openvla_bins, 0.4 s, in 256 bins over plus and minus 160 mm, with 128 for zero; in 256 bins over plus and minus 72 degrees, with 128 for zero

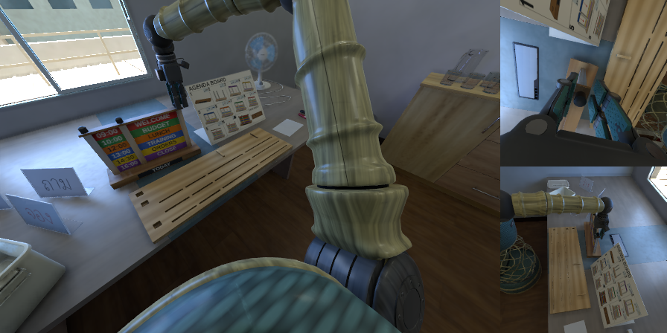R -298 -272 704, -1 72 69, 62 55 -57, 30. Camera 545, 0 -72 -69

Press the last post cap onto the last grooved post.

128 124 125 128 128 128 69
